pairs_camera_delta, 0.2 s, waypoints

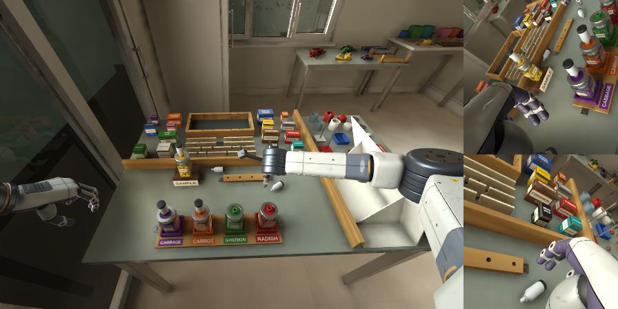R 145 81 730, 0 69 72, 38 -67 64, 75, tips 15 2 124, 24 91 126, 6 91 126, -10 40 66, -21 39 60. L -380 149 469, 0 69 72, -62 57 -54, 36, tips 15 -21 124, 24 -72 125, 7 -73 125, -10 -40 66, -21 -39 59. Base. Camera 699, 0 -70 -72

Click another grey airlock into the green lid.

R: position x=+32 y=+12 z=+28 rotation rx=-0.1 ry=+14.3 rz=+14.0 grip=+1 thumb thumb_x=+0 thumb_y=+0 thumb_z=+0 index index_x=+0 index_y=+0 index_z=+0 middle middle_x=+0 middle_y=+0 middle_z=+0 ring ring_x=+0 ring_y=+0 ring_z=+0 little little_x=+0 little_y=+0 little_z=+0 | L: position x=-10 y=+1 z=-4 rotation rx=-0.5 ry=-0.5 rz=-0.5 grip=-1 thumb thumb_x=+0 thumb_y=+1 thumb_z=+0 index index_x=+0 index_y=+0 index_z=+0 ring ring_x=+0 ring_y=+0 ring_z=+0 little little_x=+1 little_y=+0 little_z=+0 | base forward=+0 left=+0 turn_left=+0.0
